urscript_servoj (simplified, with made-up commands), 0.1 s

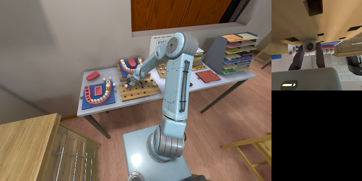R joints 26 40 34 116 22 37 -126, 519 112 954, 1 61 -79, -100 -1 -1, 33. Torso joints 551. Base. Head -14 51. Camera 14 166 1533, 61 -16 -78, -25 -97 0
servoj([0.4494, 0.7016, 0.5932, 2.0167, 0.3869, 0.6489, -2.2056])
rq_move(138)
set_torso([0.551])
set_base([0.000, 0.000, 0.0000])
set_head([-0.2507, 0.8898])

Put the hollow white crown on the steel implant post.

servoj([0.4476, 0.7073, 0.5914, 2.0158, 0.3864, 0.6453, -2.2053])
rq_move(159)
set_base([0.000, 0.000, 0.0001])
